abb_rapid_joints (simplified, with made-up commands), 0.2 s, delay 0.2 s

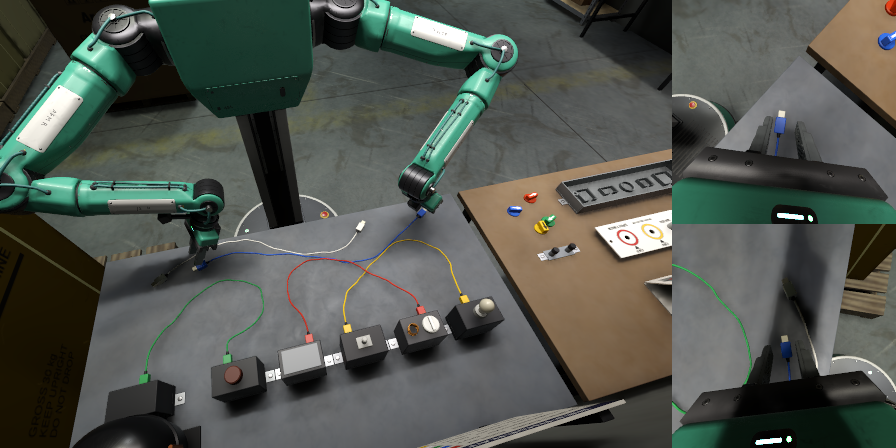R joints 66 43 -108 126 44 -102 -20, 401 -253 63, 18 -46 -87, -94 -35 -1, 34. L joints 65 67 -100 114 62 -94 -4, 389 443 62, -25 43 -87, 86 51 1, 34. Torso joints 727. Base. Camera 921 24 831, -56 14 -82, 25 97 -1
T_ROB_R: MoveAbsJ [65.9,43.5,-107.8,125.6,43.8,-101.9,-20.0], v10, fine, tool0;
T_ROB_R: g_MoveTo 34.0;
T_ROB_L: MoveAbsJ [64.5,66.8,-99.6,114.2,62.3,-94.4,-4.5], v10, fine, tool0;
T_ROB_L: g_MoveTo 33.8;
Set_torso [727.0];
Set_base [0.0,0.0,0.0];

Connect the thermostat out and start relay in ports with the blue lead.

T_ROB_R: MoveAbsJ [63.8,42.4,-109.3,122.6,41.3,-99.5,-19.7], v100, fine, tool0;
T_ROB_L: MoveAbsJ [62.1,65.0,-100.3,111.7,60.9,-92.1,-3.4], v100, fine, tool0;
